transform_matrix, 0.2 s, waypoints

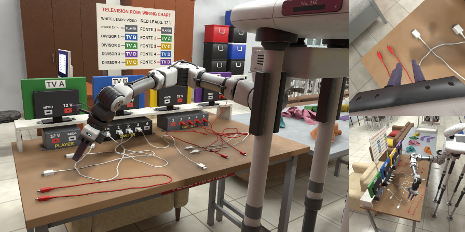R 518 566 100, 26 44 -86, 86 -51 0, 27. Base. Camera -399 771 467, 82 -52 -25, -53 -85 3
matrix: 0.441 0.858 0.264 0.518 0.739 -0.514 0.435 0.566 0.509 0.003 -0.861 0.100; gripper: 0.027
base: 0.000 0.000 0.000

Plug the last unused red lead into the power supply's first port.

matrix: 0.309 0.932 0.189 0.487 0.800 -0.362 0.479 0.618 0.515 0.003 -0.857 0.091
